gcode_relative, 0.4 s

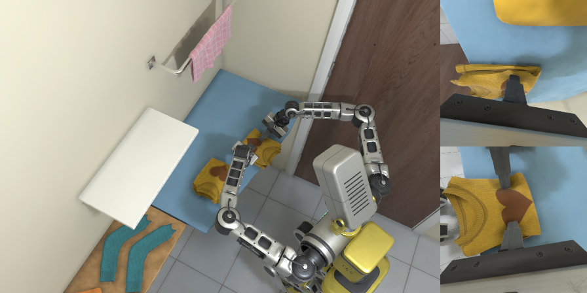R 553 -152 28, 25 51 -82, 93 9 34, 0. L 545 -53 27, 23 -49 -84, 97 9 21, 0. Base. Camera 14 638 1554, 36 -35 -86, -70 -72 0

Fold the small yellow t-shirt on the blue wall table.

T1 G91 G1 X-16.5 Y6.8 Z0.4 A0.2 B-0.1 C-4.4 S0.2
T2 G91 G1 X-9.1 Y7.4 Z-0.1 A0.4 B0.0 C-4.2 S0.0
